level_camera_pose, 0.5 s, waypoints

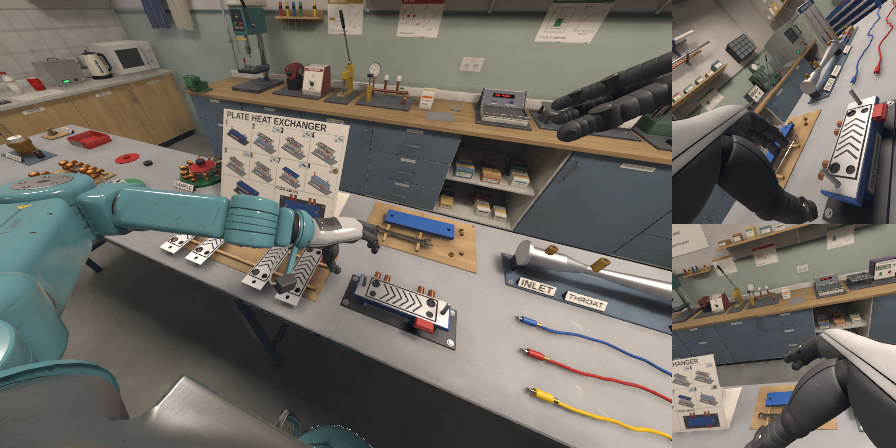R 235 79 237, -67 61 42, 58 9 81, 96, tips 15 -12 123, 21 106 124, 4 106 125. L 38 368 282, 31 94 12, -85 33 -40, 70, tips 15 -4 124, 21 -89 125, 4 -90 126. Base. Head 22 44. Camera 498, 0 69 72, 100 0 0
R559520309433561542558509581096t500500500i500500500m500500500 L510592320531594512415533460070t500500500i500500500m500500500 B500500500 E500500

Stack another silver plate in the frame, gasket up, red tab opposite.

L489596330518598507402517512071i500499500
